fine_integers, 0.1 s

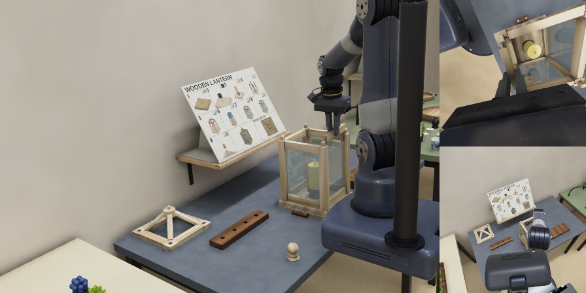R 303 -193 1009, 0 -4 -100, 100 0 0, 13. Base. Camera -384 1112 1462, 65 -70 -31, -75 -65 -9
30295,-19310,100918,22012,21956,-476,1288,0,0,0

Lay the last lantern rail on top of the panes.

30298,-19306,100203,22002,21951,-470,0,-1,21,-1
